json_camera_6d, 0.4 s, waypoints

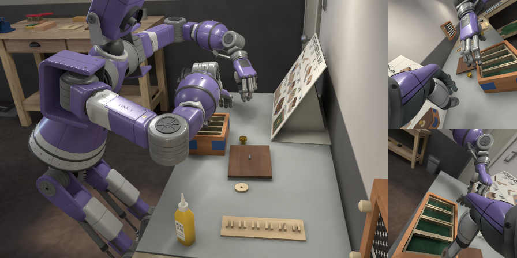R 70 -37 1240, 3 87 48, 41 -45 79, 96, tips 15 -34 108, 21 128 109, 4 128 110, -13 129 106. L 188 -119 1365, 11 95 31, -29 -27 92, 14, tips 15 -32 125, 24 -61 125, 7 -61 125, -10 -40 66. Base. Camera 1507, -6 -89 -46
{"right": {"position": [0.070, -0.037, 1.240], "rotation": [-0.911, -0.174, 0.374, 0.411, -0.452, 0.792], "gripper": 0.096, "thumb": [0.015, -0.034, 0.108], "index": [0.021, 0.128, 0.109], "middle": [0.004, 0.128, 0.110], "ring": [-0.013, 0.129, 0.106]}, "left": {"position": [0.188, -0.119, 1.365], "rotation": [-0.950, 0.189, -0.248, -0.293, -0.265, 0.919], "gripper": 0.014, "thumb": [0.015, -0.032, 0.125], "index": [0.024, -0.061, 0.125], "middle": [0.007, -0.061, 0.125], "ring": [-0.010, -0.040, 0.066]}, "base": [0.000, 0.000, 0.000]}

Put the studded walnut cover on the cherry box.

{"right": {"position": [0.110, -0.006, 1.201], "rotation": [-0.606, -0.357, 0.711, 0.794, -0.325, 0.513], "gripper": 0.096, "thumb": [0.015, -0.034, 0.108], "index": [0.021, 0.128, 0.109], "middle": [0.004, 0.129, 0.110], "ring": [-0.013, 0.129, 0.106]}, "left": {"position": [0.188, -0.119, 1.365], "rotation": [-0.950, 0.189, -0.248, -0.293, -0.265, 0.919], "gripper": 0.014, "thumb": [0.015, -0.033, 0.125], "index": [0.024, -0.062, 0.125], "middle": [0.007, -0.061, 0.125], "ring": [-0.010, -0.040, 0.066]}, "base": [0.000, 0.000, 0.000]}
